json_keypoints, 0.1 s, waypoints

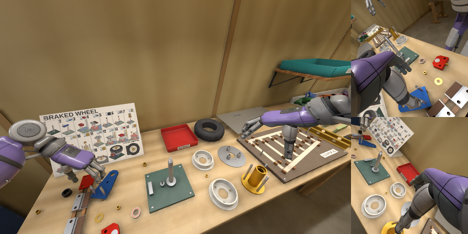R 424 -267 1106, 0 0 -100, 71 70 0, 96, tips 15 -12 123, 21 106 124, 4 106 125, -13 107 122. L 386 322 958, -9 -3 -100, -5 100 -3, 73, tips 15 -3 124, 23 -90 126, 7 -90 125, -10 -40 66. Base. Head 1 33. Camera 160 2 1372, 84 2 -54, 2 -100 0
{"right": {"points": [424.0, -267.2, 1225.7, 382.8, -308.0, 1105.7, 465.3, -226.4, 1105.7], "thumb": [15.0, -12.1, 123.0], "index": [21.1, 105.7, 124.2], "middle": [4.0, 106.4, 125.3], "ring": [-12.5, 106.8, 121.6]}, "left": {"points": [396.3, 326.6, 1077.0, 383.7, 368.7, 956.2, 387.9, 276.3, 959.0], "thumb": [14.8, -2.6, 124.2], "index": [23.3, -90.1, 125.7], "middle": [6.6, -90.2, 125.2], "ring": [-9.9, -40.0, 66.0]}, "base": [0.0, 0.0, 0.000], "head": [0.020, 0.573]}

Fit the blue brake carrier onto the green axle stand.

{"right": {"points": [424.1, -267.2, 1225.6, 382.9, -307.9, 1105.6, 465.3, -226.3, 1105.7], "thumb": [14.9, -12.0, 123.1], "index": [21.1, 105.6, 124.2], "middle": [3.9, 106.3, 125.3], "ring": [-12.6, 106.7, 121.6]}, "left": {"points": [409.2, 305.6, 1080.6, 399.8, 349.2, 960.1, 398.9, 257.2, 962.0], "thumb": [14.8, -2.7, 124.3], "index": [23.3, -90.3, 125.7], "middle": [6.6, -90.4, 125.2], "ring": [-9.9, -40.7, 65.3]}, "base": [-0.7, -0.2, 0.000], "head": [0.022, 0.570]}
